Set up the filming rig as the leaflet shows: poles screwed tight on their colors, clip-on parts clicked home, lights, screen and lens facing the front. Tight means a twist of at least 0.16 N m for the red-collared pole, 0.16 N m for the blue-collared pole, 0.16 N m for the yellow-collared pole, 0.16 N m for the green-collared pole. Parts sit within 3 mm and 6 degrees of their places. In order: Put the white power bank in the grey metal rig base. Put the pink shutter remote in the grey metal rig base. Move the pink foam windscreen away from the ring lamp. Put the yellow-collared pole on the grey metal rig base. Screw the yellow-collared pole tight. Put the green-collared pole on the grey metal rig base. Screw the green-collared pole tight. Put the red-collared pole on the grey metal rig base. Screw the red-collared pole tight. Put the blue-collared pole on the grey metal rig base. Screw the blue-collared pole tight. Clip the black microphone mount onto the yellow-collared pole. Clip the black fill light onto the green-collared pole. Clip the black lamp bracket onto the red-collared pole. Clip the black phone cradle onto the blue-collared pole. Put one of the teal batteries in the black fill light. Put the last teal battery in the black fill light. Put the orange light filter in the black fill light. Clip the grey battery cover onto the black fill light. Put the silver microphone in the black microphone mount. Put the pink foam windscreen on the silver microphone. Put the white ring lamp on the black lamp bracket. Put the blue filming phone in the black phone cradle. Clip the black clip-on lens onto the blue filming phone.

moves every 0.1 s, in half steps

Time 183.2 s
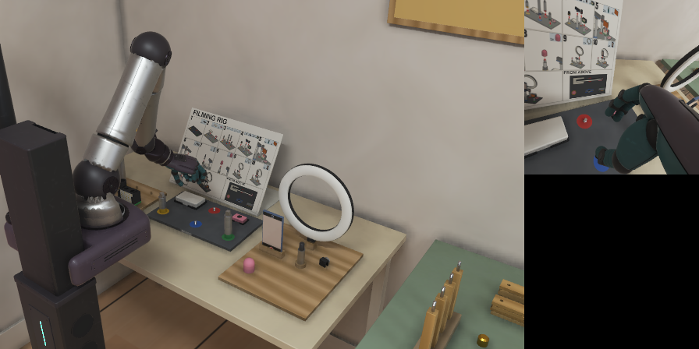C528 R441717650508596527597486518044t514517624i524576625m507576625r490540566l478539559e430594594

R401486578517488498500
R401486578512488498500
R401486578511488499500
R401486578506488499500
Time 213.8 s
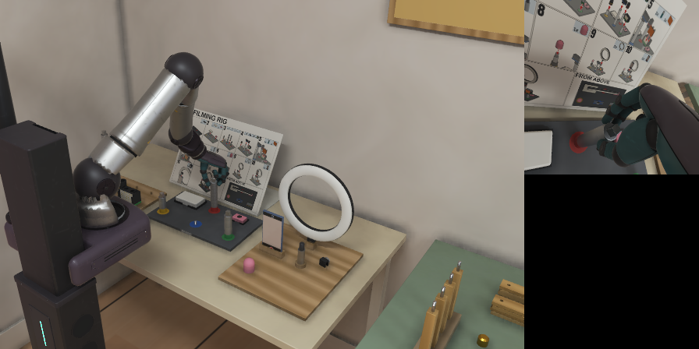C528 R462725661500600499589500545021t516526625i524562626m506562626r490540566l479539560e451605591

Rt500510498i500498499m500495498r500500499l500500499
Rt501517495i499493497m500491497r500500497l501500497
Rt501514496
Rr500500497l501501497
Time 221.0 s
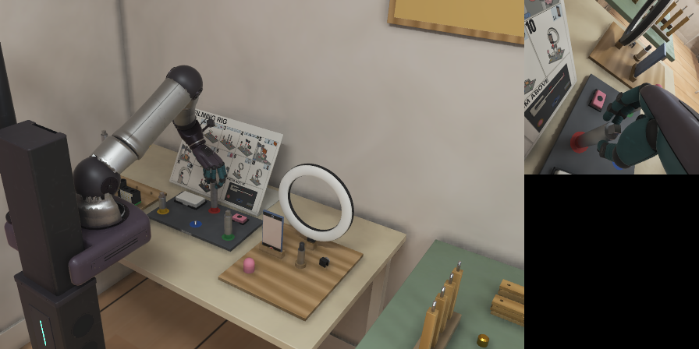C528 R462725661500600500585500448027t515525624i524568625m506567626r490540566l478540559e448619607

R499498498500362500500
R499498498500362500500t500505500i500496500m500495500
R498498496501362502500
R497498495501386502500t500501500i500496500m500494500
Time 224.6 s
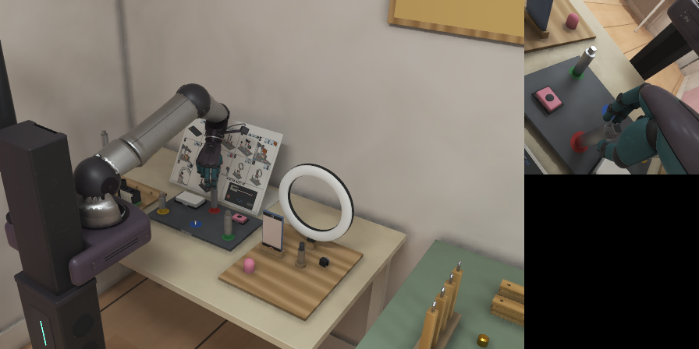C528 R462725661500600500484500401027t515526624i523567625m506567626r490541562l479540556e453633612

R499500498500384500500m501500499r500499505l500499504
R501498497500372500500r500500502
R501498497500370500500r500500502l501500501
R499498498500370500500
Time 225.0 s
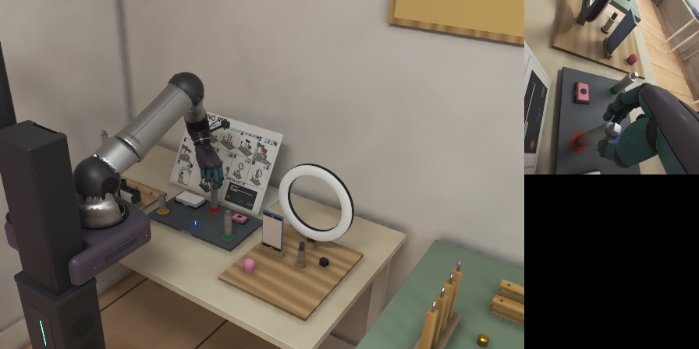C528 R462725661500600500547500412027t515526624i524568625m507567625r490541565l478539559e449625611

R499498498500370500500
R499496498500368500500
R499496498500370500500
R499498498502370499500t500505500i500495500m500496500
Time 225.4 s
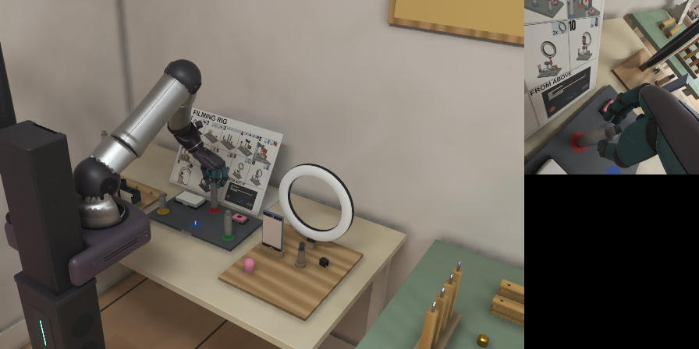C528 R462725661499600499598500480027t515526624i524568625m507567625r490540566l479539559e448614603

R499498498502370499500
R498498496502376499500t500502500i500494500m500496500
R499498494500414500500t500499500i500494500
R499500494500462500500t500506498i500498499
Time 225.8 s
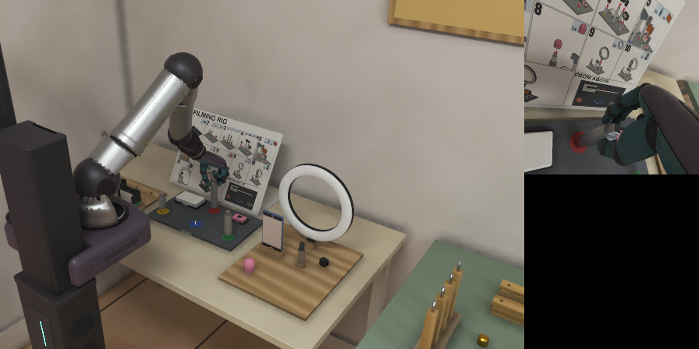C528 R462725661500600499591500541021t516527625i524562626m507564625r490540566l479539559e450606592

R501500497501530502500t500514496i499496498m499496498r500500497l500500498
R502500499503582501500t501521494i498492497m499493497
R502498499502616499500t501514496i499494498m500495498r500500497l501500497
R501498497500628500500t502516496i499493498m500494498r500500497
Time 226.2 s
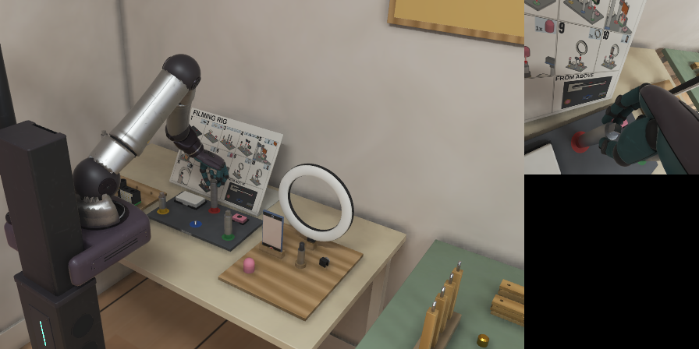C528 R462725662500600501600500500018t514530624i524561625m506563625r490540563l479539557e448609597

R500498496500632500500t503518494i499492497m500493497l501501498
R500498496498634501500t503519494m499492497r500500497l500500498
R500498496498634501500l500500498
R500498496498632501500r500501497l500500498
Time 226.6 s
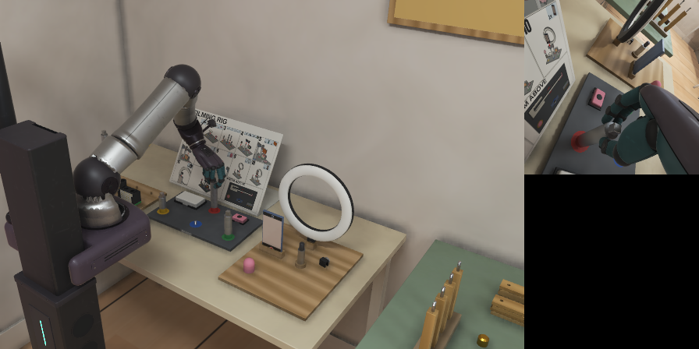C528 R462725661500600501570501429017t514530624i524561625m506563625r490540560l479540554e447619608

R500498496498632501500t503519494i498491497l500501498
R500498496498630501500
R500498496500630500500t503519494r500501498l500501498
R498498496500622500500
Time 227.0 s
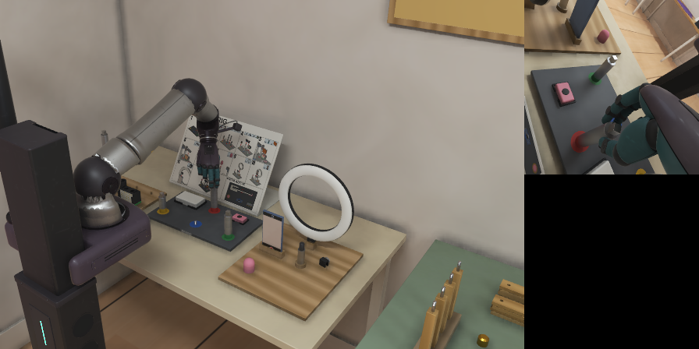C528 R462725661500600500500500400017t515530624i524561625m505563625r490542557l478541552e450630612

R498498496500586500500
R498498496498546501500t502514496i499493498m500494498l500501500
Rt501505499i500498499m500498499l500500501
Rt500499500i500501500m500501500
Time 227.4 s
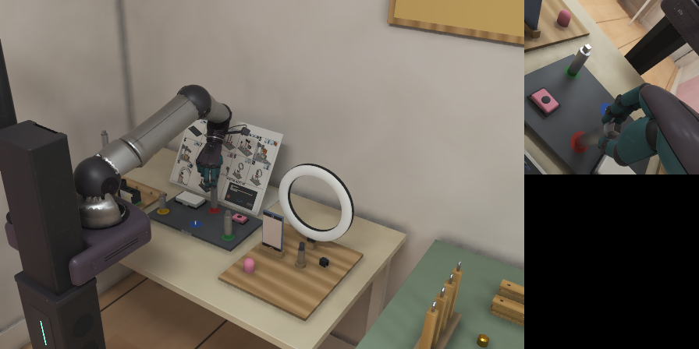C528 R462725661500600499471500404018t515529624i524562625m506563625r490542557l478541552e453634612

Rt500497500i500503500m500503500
Ri500503500m500504500
Rm500502500
Rm500501500
hold
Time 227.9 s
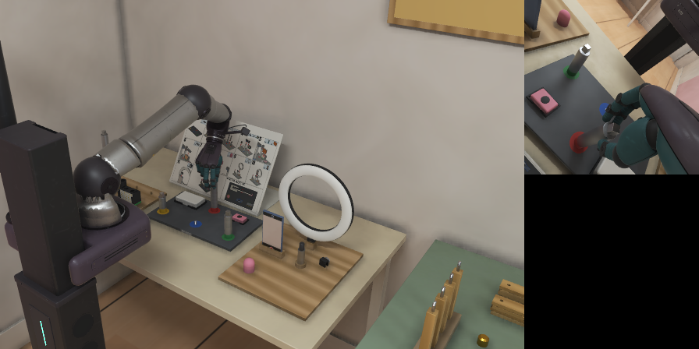C528 R462725661500600499471499404024t515526624i524565625m506566625r490542557l478541552e453634612

R501498497502492499500
R501498497502456499500
R501498497501414502500
R499498498500384500500
